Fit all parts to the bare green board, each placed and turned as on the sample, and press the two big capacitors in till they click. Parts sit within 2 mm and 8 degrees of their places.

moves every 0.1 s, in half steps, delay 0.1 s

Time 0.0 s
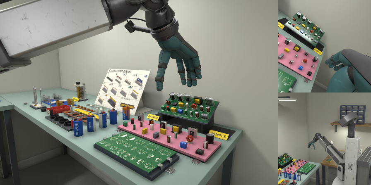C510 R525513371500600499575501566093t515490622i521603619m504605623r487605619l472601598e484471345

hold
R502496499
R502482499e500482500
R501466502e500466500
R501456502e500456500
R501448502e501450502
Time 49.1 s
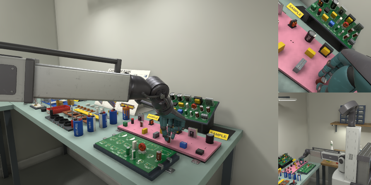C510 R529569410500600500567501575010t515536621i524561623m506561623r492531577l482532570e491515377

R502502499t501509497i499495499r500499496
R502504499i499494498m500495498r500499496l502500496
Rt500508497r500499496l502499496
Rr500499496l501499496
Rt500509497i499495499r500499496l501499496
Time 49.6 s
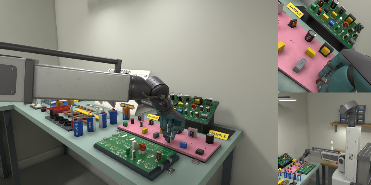C510 R529569410500600500567500575008t515537621i523560622m506560622r492530572l484530563e492515377

hold
R501498502r500499496l501500498
R501484502
R498466494r500499496l500501499
R478460468
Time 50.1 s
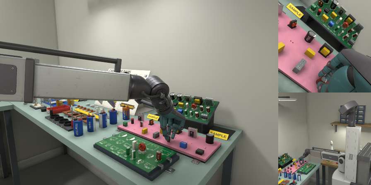C510 R529567410500600499567500575008t515537621i523560622m506560622r492528568l484530559e491512376

R455464435
R440478411r500500497l500501499
R433492401
R438500410
R451502428
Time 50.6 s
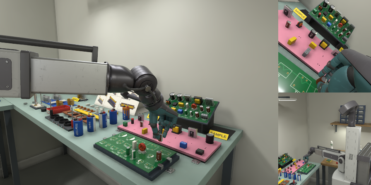C510 R513560387500600500567500575008t515537621i523560622m506560622r492528564l483531557e474507356

R473502461
hold
hold
R503500501
R502504499
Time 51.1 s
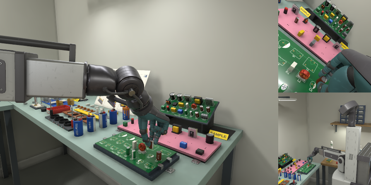C510 R510560382500600500567500575008t515537621i523560622m506560622r492528564l483531557e471507351

R500518500504498499500
R500532500508494497500t499508497r499501498
R500530500506494498500
R500520500
R502508499
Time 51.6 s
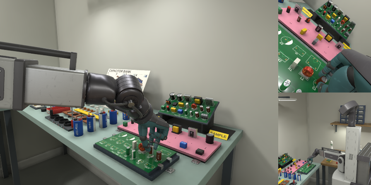C510 R510566382501600503564497577008t514537621i523560622m506561622r492529564l483531556e471513350

R502504499
hold
hold
R501502502t501506498i499496499m500496499r500500499
R501506502500502500500t500502500i500499500m500499500
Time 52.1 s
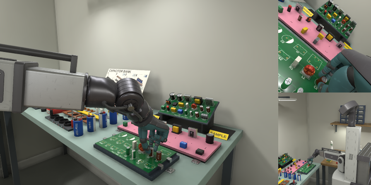C510 R510567382501600503564497577008t514537621i523560622m506561622r492529564l483531556e471513350

Rt500499500i500501500m500501500r499500500l499500500
Rr499500500l499500500
Ri500501500r500500499l501500500
Rt500499500i500501500m500501500r501500500l501500500
Rt500497500i500503500m500503500
Rt500496500i500504500m500504500
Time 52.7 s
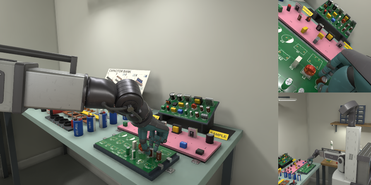C510 R510567382501600503565497576013t513534621i523562623m506563623r492529564l482531556e471514350

Ri500503500r499500503l500500502
R502496499t501498500m500501500r500499505l500500508
R507474502t501495500i500504500m500503500r499501509l500500510
R518454504t501492500i500507500m500506500r500501506l500500505
R555464510498500501500r500501504l501500505
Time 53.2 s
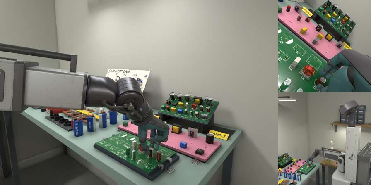C510 R511563382501600503565497576023t514529621i524567623m506568623r492529572l482531564e472509350

R591484516498502501500r500501503l501500504
R609496520498502501500
R612500521496502501500r499501502
R612502521498504501500r499501502l500501502
R605504520498504501500
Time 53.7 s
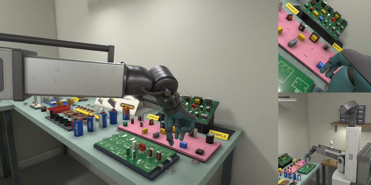C510 R536560387500600501566500575033t514523621i524572623m506572623r491530577l482531568e500507357

R582512515r500501501
R555520512l500501502
R525514506
R507506502
hold
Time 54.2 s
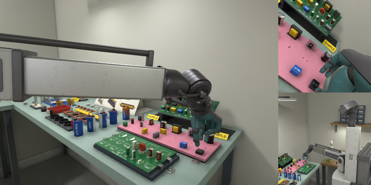C510 R552563390499600500567501574034t514523621i524572623m506572623r491532579l482532570e513510360

hold
R500520500
R500538500
R500538500
R500530500
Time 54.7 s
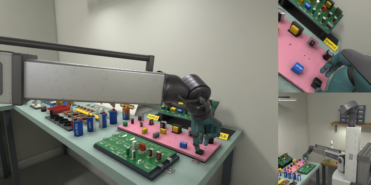C510 R552568390499600500567500574034t514523621i524572623m506572623r491532579l482532570e513515359

R500518500
hold
hold
Rt501502500i500498500m500497500
Rt501504500i500495500m500496500
Ri500497500m500496500
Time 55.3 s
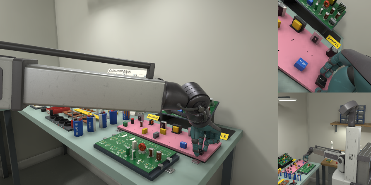C510 R552571390500600500567500574029t515525621i524569623m506569623r491532579l482532570e513517359

Ri500497500m500496500
Rt500503501i500497500m500496500
Ri500497500
Rt500503500i500497500
Ri500499500
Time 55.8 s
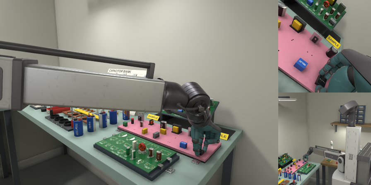C510 R552571390499600500567500574021t515529622i524565623m506565623r491532579l482532570e513517359

Rt500506498i500498500m500497499r500499497l501500498
Rt501510497i499496499m500495498r500499496l501499496
Rt501510497i499495499m500494498r500499496l502499496
R502502499t501510497i499494499m500493498r500499496l502499496
R500504500m500494498r500499496l502500496
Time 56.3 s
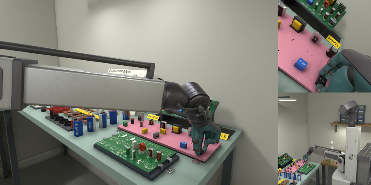C510 R552571389500600500567500574018t516531621i523564623m506564622r491530575l483531565e513517359

Rr500499496l501499496
Rr500499496l501499496
Rr500499496l500500497
Rr500499496l500500498
R500494500t500510497r500499496l500500498
R500478500r500500496l500500498
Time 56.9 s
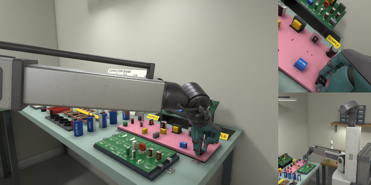C510 R552571390499600500567500574018t515531621i523564623m506564622r492528568l484530559e513517359

R484464504
R453458512r500500496l500501499
R421466522
R395484527
R383496529
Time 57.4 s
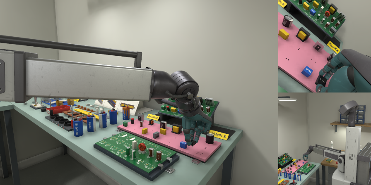C510 R540563393500600500567500574018t515531621i523564623m506564622r492528565l483531556e497510362

R381500530
R382500532
R382500532
R384500531
R384502531
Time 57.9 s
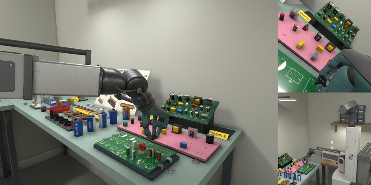C510 R506562401500600500567500574018t515531621i523564623m506564622r492528565l483531556e465509368

R393502528
R413500523
R442500515
R477500506
hold
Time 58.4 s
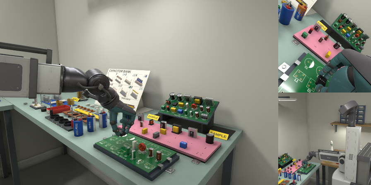C510 R482562407500600500567500574018t515531621i523564623m506564622r492528565l483531556e446509371

hold
hold
R503518501500496500500
R503534501502494499500
R503530501502496499500
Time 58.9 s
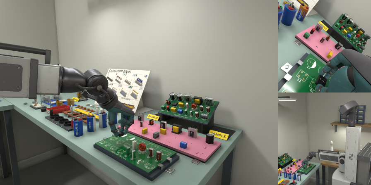C510 R483566407500600501565499576018t515531621i523564623m506564622r492528565l483531556e447512370

R501520502
R501510502
hold
R502500499
Rt501509497r500501498
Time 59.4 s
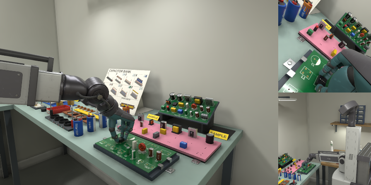C510 R483569407500600501565499576018t515531621i523564623m506564622r492528565l483531556e447514370

Rt501507498i500496499m500495499
R502502499t500502500i500499500m500498500r500500499
Rt499500500i500501500m500501500r500499501
Rt500500499
Rt500500499i500501500m500501500
